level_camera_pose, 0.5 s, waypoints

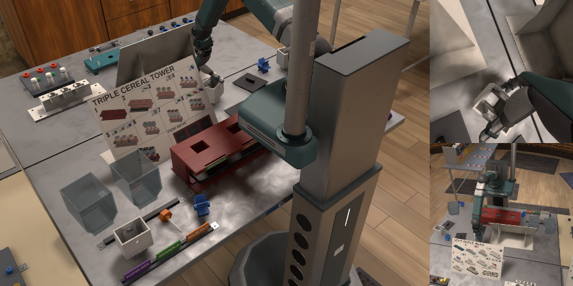R -51 932 1412, 54 80 -26, -72 60 34, 96, tips 15 -11 123, 21 104 125, 4 104 125. Base. Camera 1811, -3 66 75, 100 4 0
R487733603554580474428560534096t500500500i500500500m500500500 B500500500

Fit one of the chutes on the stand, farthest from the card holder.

R487737603554580474428560535096
